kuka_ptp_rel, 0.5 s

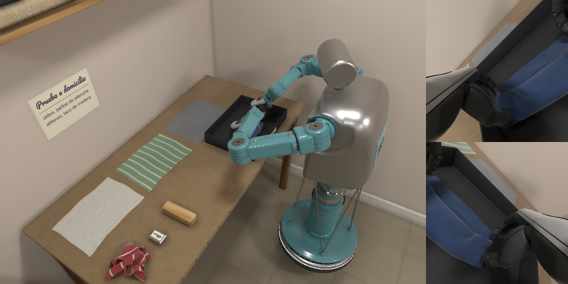R joints 85 34 -93 115 40 -82 86, 499 -102 868, -4 0 -100, 100 0 -4, 47, tips 15 16 124, 21 78 125, 4 78 125. L joints 84 36 -92 115 40 -81 85, 500 108 868, -4 0 -100, -100 0 4, 49, tips 15 -15 124, 21 -79 125, 4 -79 126. Torso joints 266. Base. Camera -125 1207 2006, 43 -60 -68, -84 -54 -6

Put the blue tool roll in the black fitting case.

R: PTP_REL {A1 0.46, A2 0.28, A3 0.21, A4 2.49, A5 -1.46, A6 -1.97, A7 1.23}
R: GRIP(65.6)
R: SET_thumb({thumb_x 0.5, thumb_y -10.7, thumb_z 0.0})
R: SET_index({index_x 0.0, index_y 9.8, index_z 0.0})
R: SET_middle({middle_x 0.0, middle_y 9.9, middle_z 0.0})
L: PTP_REL {A1 0.45, A2 0.54, A3 0.25, A4 2.51, A5 -1.49, A6 -1.66, A7 1.17}
L: GRIP(65.8)
L: SET_thumb({thumb_x 0.5, thumb_y 9.6, thumb_z 0.0})
L: SET_index({index_x 0.0, index_y -8.7, index_z 0.0})
L: SET_middle({middle_x 0.0, middle_y -8.5, middle_z 0.1})
